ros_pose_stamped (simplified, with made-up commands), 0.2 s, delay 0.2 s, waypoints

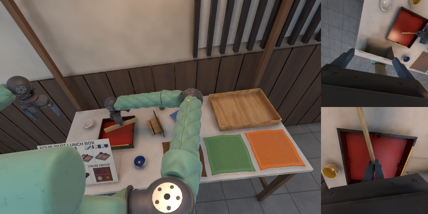R 759 8 916, -1 0 -100, -98 -21 1, 5. L 655 322 1230, 0 0 -100, 0 -100 0, 110. Base. Camera -28 -251 1878, 67 -3 -74, -16 -98 -10
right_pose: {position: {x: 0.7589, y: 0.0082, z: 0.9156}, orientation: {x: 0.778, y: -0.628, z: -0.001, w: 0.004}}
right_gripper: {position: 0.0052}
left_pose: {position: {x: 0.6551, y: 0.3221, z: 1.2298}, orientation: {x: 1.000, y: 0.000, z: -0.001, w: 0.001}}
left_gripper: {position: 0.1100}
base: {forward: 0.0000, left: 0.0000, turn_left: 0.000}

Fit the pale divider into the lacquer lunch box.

right_pose: {position: {x: 0.7584, y: 0.0469, z: 0.9056}, orientation: {x: 0.688, y: -0.726, z: -0.001, w: 0.002}}
right_gripper: {position: 0.0003}
left_pose: {position: {x: 0.6547, y: 0.3218, z: 1.2305}, orientation: {x: 1.000, y: 0.000, z: -0.001, w: 0.000}}
base: {forward: 0.0003, left: 0.0000, turn_left: 0.000}
